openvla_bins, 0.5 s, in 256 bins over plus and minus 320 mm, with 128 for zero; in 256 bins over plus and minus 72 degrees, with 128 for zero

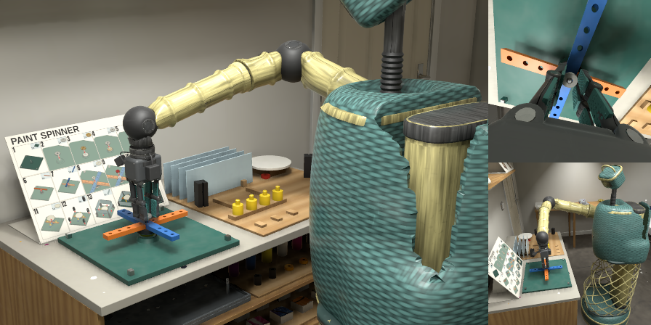R -253 123 1773, 2 96 29, 71 -22 67, 23. Base. Camera 731, -1 -96 -29

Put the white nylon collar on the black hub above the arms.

128 132 129 128 128 128 40 128 128 128
